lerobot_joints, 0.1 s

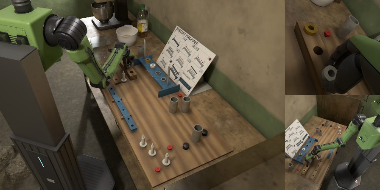R joints 17 3 84 -64 6, 589 -188 67, 0 0 -100, 100 -10 0, 32, tips 15 23 124, 24 70 126, 7 71 125, -10 40 66. Torso joints 887. Base. Camera -633 -687 969, 71 23 -66, 31 -95 0
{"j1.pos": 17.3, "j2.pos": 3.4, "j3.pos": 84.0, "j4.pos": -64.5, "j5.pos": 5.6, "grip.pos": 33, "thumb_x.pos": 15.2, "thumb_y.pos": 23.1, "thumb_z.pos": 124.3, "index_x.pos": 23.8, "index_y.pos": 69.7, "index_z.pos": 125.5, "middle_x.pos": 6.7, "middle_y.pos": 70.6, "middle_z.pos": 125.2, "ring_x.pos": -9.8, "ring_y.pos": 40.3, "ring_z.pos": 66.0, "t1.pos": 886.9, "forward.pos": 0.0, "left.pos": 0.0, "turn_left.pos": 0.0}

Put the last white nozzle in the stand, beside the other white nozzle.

{"j1.pos": 17.4, "j2.pos": 3.4, "j3.pos": 84.0, "j4.pos": -64.5, "j5.pos": 5.6, "grip.pos": 27, "thumb_x.pos": 15.7, "thumb_y.pos": 30.0, "thumb_z.pos": 122.4, "index_x.pos": 23.4, "index_y.pos": 67.2, "index_z.pos": 124.0, "middle_x.pos": 6.7, "middle_y.pos": 68.8, "middle_z.pos": 124.6, "ring_x.pos": -9.9, "ring_y.pos": 40.6, "ring_z.pos": 65.2, "t1.pos": 886.9, "forward.pos": 0.0, "left.pos": 0.0, "turn_left.pos": 0.0}
